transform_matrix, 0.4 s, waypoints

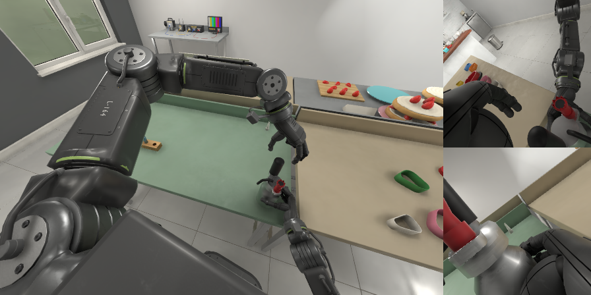R 420 -20 880, 33 92 -20, 94 -34 0, 81, tips 14 -9 103, 19 87 105, 4 87 106, -10 86 103, -21 83 88. L 451 -4 1057, 0 0 -100, 17 99 0, 62, tips 13 -2 104, 20 -75 105, 5 -76 105, -8 -33 53, -18 -33 48. Base. Head 27 48. Camera 123 35 1395, 59 30 -75, 45 -89 0
right matrix: 0.070 0.940 0.334 0.420 0.191 -0.341 0.920 -0.020 0.979 0.000 -0.204 0.880; gripper: 0.081; thumb: 0.014 -0.009 0.103; index: 0.019 0.087 0.105; middle: 0.004 0.087 0.106; ring: -0.010 0.086 0.103; little: -0.021 0.083 0.088
left matrix: -0.986 0.165 -0.002 0.451 0.165 0.986 -0.003 -0.004 0.002 -0.004 -1.000 1.057; gripper: 0.062; thumb: 0.013 -0.002 0.104; index: 0.020 -0.075 0.105; middle: 0.005 -0.076 0.105; ring: -0.008 -0.033 0.053; little: -0.018 -0.033 0.048
base: 0.000 0.000 0.000
head: 0.464 0.842

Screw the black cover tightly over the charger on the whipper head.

right matrix: 0.070 0.940 0.334 0.402 0.192 -0.341 0.920 -0.069 0.979 0.000 -0.204 0.893; gripper: 0.080; thumb: 0.013 -0.007 0.104; index: 0.018 0.085 0.105; middle: 0.004 0.086 0.105; ring: -0.010 0.086 0.102; little: -0.023 0.085 0.087
left matrix: -0.990 0.142 -0.004 0.451 0.142 0.990 -0.003 -0.004 0.004 -0.004 -1.000 1.097; gripper: 0.060; thumb: 0.013 -0.003 0.104; index: 0.020 -0.076 0.106; middle: 0.005 -0.077 0.105; ring: -0.008 -0.033 0.054; little: -0.018 -0.033 0.049
